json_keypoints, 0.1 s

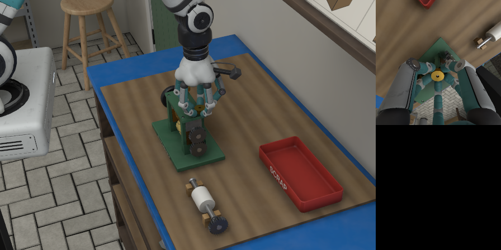R 494 167 149, 0 0 -100, -100 -8 0, 27, tips 0 -24 145, 21 -7 145, 12 16 144, -12 16 144, -21 -7 145. Base. Camera 362 -1067 986, 7 81 -58, 99 -12 -6
{"arm": {"points": [494.7, 167.6, 269.4, 517.8, 169.1, 149.3, 471.1, 165.5, 149.5], "thumb": [0.0, -23.9, 144.8], "index": [21.0, -7.1, 144.7], "middle": [12.5, 16.0, 143.9], "ring": [-12.3, 16.0, 143.7], "little": [-20.9, -7.1, 144.6]}, "base": [0.0, 0.0, 0.000]}

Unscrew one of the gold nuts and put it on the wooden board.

{"arm": {"points": [496.6, 168.0, 269.4, 519.2, 162.4, 149.4, 473.2, 173.0, 149.5], "thumb": [0.0, -23.5, 145.0], "index": [21.2, -7.3, 144.7], "middle": [12.5, 16.1, 143.9], "ring": [-12.4, 15.9, 143.6], "little": [-20.8, -6.9, 144.6]}, "base": [-0.2, 0.1, 0.000]}
